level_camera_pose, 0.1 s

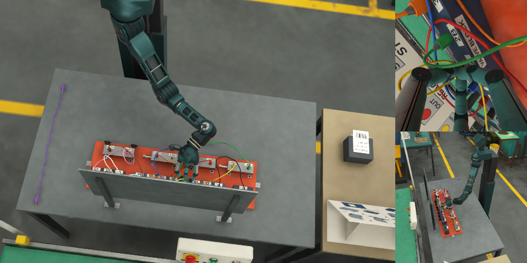R 57 1827 535, -11 68 -72, 90 38 22, 0, tips 0 -10 151, 1 0 146, -12 7 152. Base. Camera 1927, 6 92 38, 100 -6 0
R514957384489568428590538522000t500500500i500500500m500500500 B500500500

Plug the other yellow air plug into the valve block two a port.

R514958384489569428590538523018t500523486i482490484m529483477
